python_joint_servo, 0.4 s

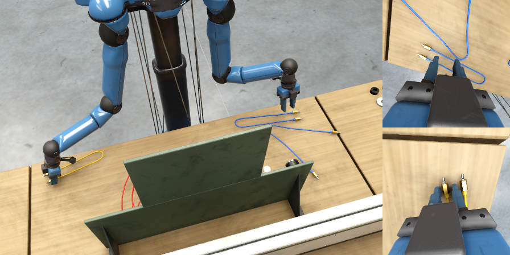R joints 62 13 79 -5 -72 15, 304 -675 16, 8 -34 -94, -97 -24 0, 29. L joints 59 -4 122 12 -107 -44, 297 491 133, 26 4 -96, 18 -98 0, 37. Torso joints 833. Base. Camera 1206 -140 1473, -57 10 -82, 24 97 -6
right.servo_j([1.078, 0.222, 1.381, -0.094, -1.254, 0.260])
right.gripper.move(0.029)
left.servo_j([1.030, -0.071, 2.129, 0.210, -1.875, -0.771])
left.gripper.move(0.037)
torso.move(0.833)
base.move(0.000, 0.000, 0.000)

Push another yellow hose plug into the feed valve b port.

right.servo_j([1.078, 0.223, 1.377, -0.093, -1.249, 0.260])
right.gripper.move(0.003)
left.servo_j([1.030, -0.072, 2.131, 0.210, -1.876, -0.771])
